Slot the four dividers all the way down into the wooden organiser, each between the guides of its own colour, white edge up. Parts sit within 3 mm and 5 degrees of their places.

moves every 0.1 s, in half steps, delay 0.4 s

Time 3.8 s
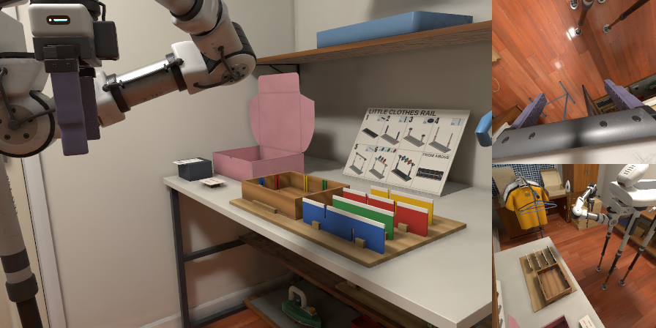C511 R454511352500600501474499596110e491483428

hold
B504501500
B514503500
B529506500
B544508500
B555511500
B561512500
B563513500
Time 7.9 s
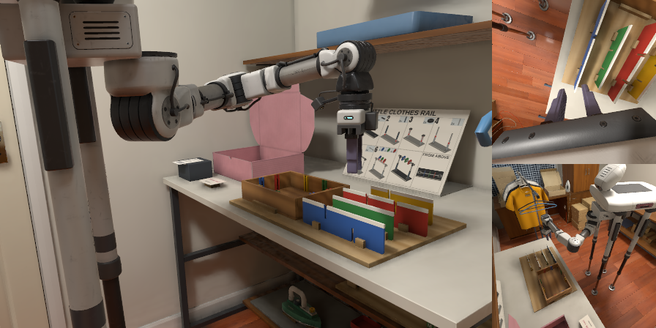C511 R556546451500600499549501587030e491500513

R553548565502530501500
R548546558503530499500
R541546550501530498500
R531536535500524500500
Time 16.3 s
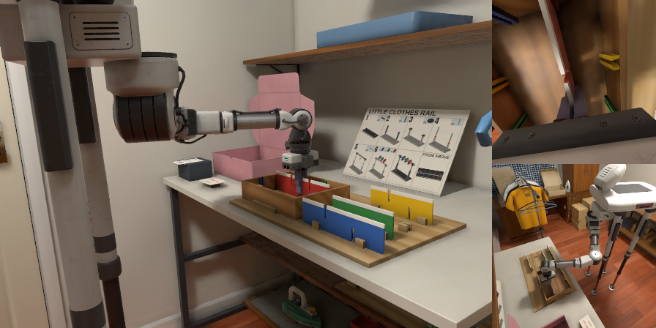C511 R540582544500600500586499552003e452521522

hold
R500478500500500500508e501482503
R500454500e498470504
R500432500e500460504
R502428496
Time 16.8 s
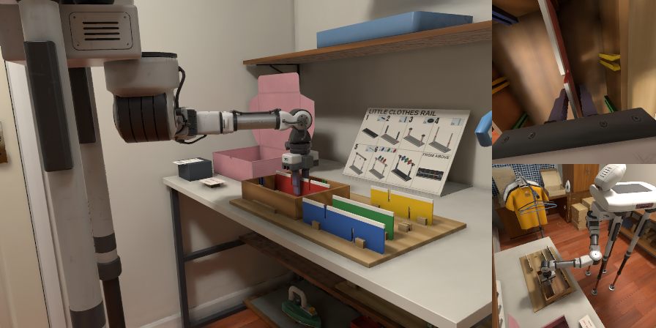C511 R540582544500600500586499552022e452521522

R517438486
R537460470
R565482447
R587496429e575498493
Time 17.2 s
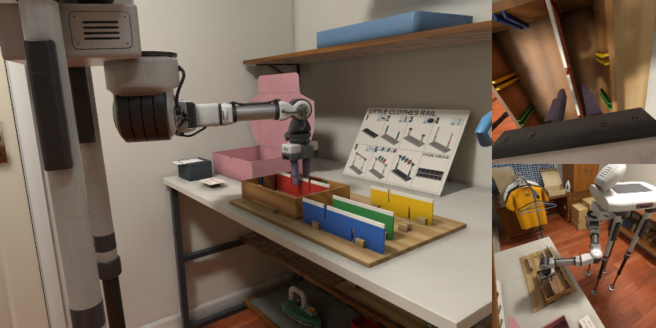C511 R540572544500600500586499552030e452516522

R597502419e586498488
R599504419e594496483
R597506419e592500477
R597506419e593502471
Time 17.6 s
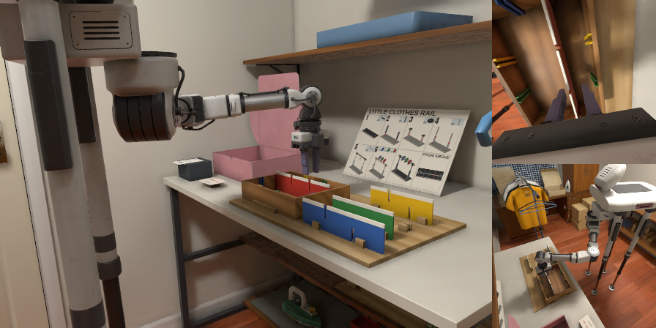C511 R549565536500600500586500552030e458512522

R597504419e594500465
R597506419e601500457
R597508419e600500450
R594508424
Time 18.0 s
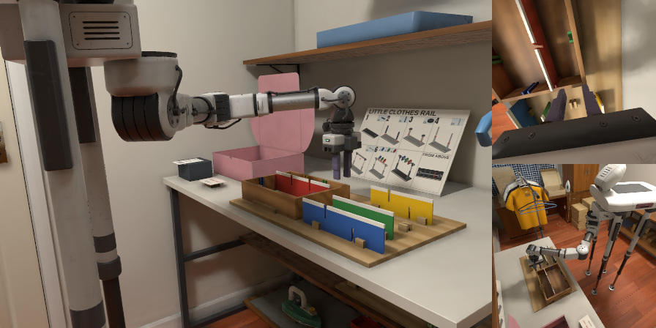C511 R569566520500600500586500552030e477511519

R575506438
R552504455
R528502479
hold
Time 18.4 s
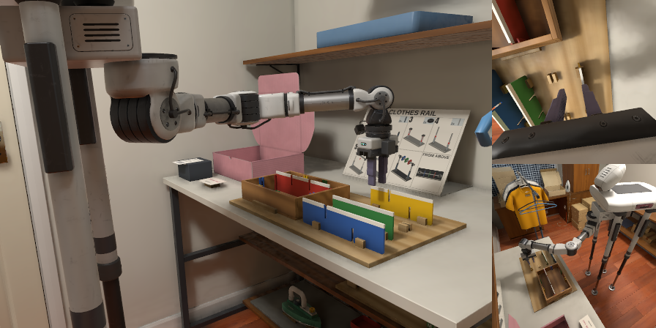C511 R589567503500600500585500552030e497511510

R500500500
hold
R500504500
R500524500
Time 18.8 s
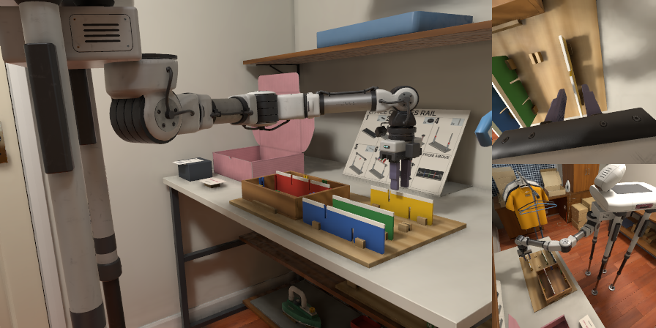C511 R599568495500600500586500552030e509512502

R499548497
R496564498e501526498
R498564499
R500546500
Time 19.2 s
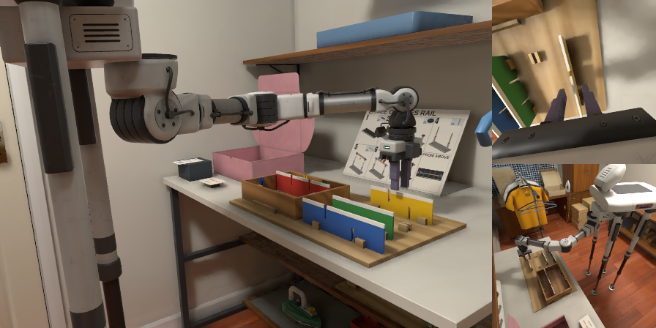C511 R599568495501600500585499552030e508512502

R500532500500500500470
R500514500
R500506500
hold
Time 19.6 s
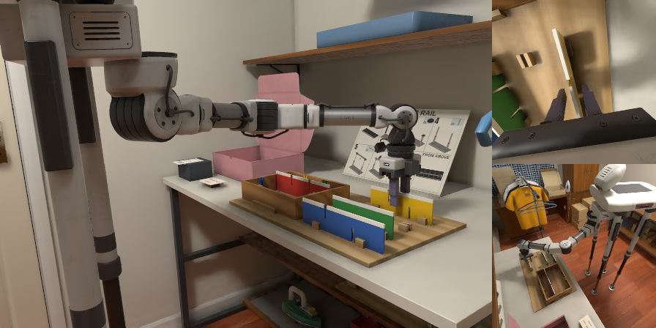C511 R598580495501600500586499552030e508517502

R500500500
hold
hold
hold
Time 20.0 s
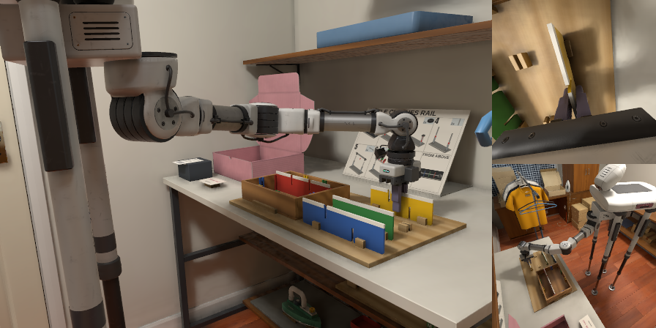C511 R599583495501600500585499552004e508519501

hold
R500484500
R500462500
R500436500
R499420502e500460504
R502414501e504452502
R498418504499498502500e499456502
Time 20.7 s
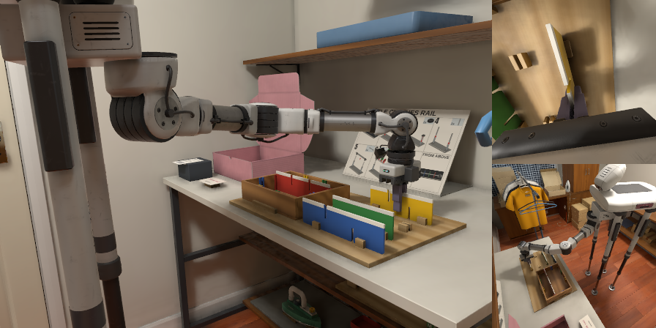C511 R599582495501600500585499552003e508519501

R483432514499488502500e486466513
R463444530500476500500e464476528
R434468550500458500500e434488546
R410490569500444500500e412500557
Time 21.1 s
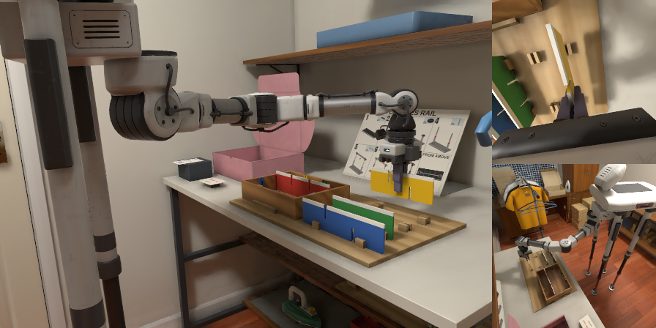C511 R599570495501600500586499552003e508512502

R399502577499436502500e399506556
R398502579499436502500e399506547
R399500577499436502500e400502541
R398500579500436500500e399502534
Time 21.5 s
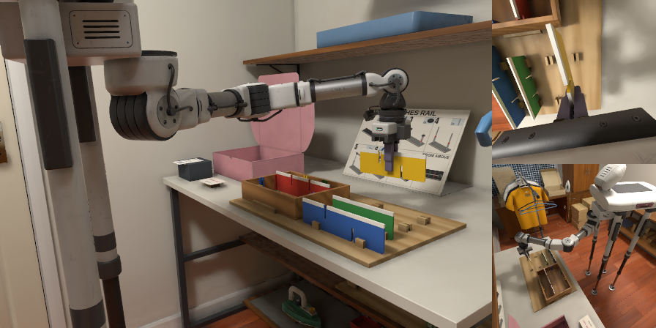C511 R591556501500600501576499565003e502506508

R399502577500436500500e401502526
R399502577499436502500
R399504577499436502500
R398504579501438503500
